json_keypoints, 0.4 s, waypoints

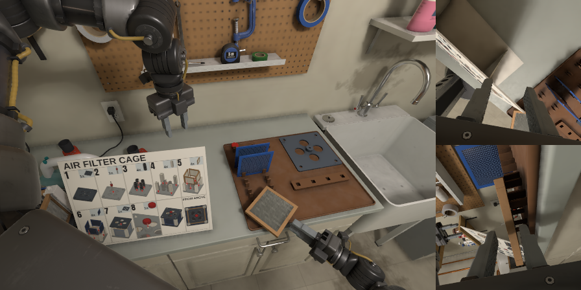R 476 -84 925, 29 96 -3, -1 -3 -100, 31. L 476 327 1202, 0 2 -100, 92 -39 0, 44. Base. Head 25 46. Camera 124 34 1589, 63 29 -72, 42 -91 0
{"right": {"points": [440.5, -198.9, 927.9, 476.0, -83.5, 949.8, 475.5, -84.9, 899.3]}, "left": {"points": [475.6, 324.7, 1321.9, 505.1, 314.1, 1201.8, 446.5, 339.0, 1202.1]}, "base": [0.0, 0.0, 0.000], "head": [0.430, 0.801]}

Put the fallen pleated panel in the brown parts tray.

{"right": {"points": [451.8, -162.5, 927.2, 487.4, -47.2, 949.0, 486.9, -48.5, 898.5]}, "left": {"points": [475.6, 324.6, 1322.0, 505.0, 314.0, 1201.8, 446.5, 338.9, 1202.1]}, "head": [0.429, 0.803]}
